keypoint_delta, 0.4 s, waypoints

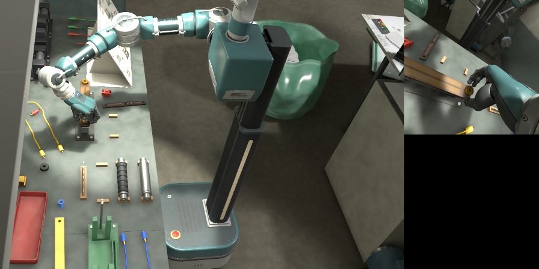R -200 1294 1248, 1 100 0, 100 -1 2, 34, tips 14 22 125, 24 71 125, 7 71 125, -10 40 65, -21 39 59. Base. Camera 1389, 13 72 69, 98 -18 0

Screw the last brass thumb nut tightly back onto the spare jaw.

R500499497520499461475499547t500500500i500500500m500500500r500500501l500500501 B500500500
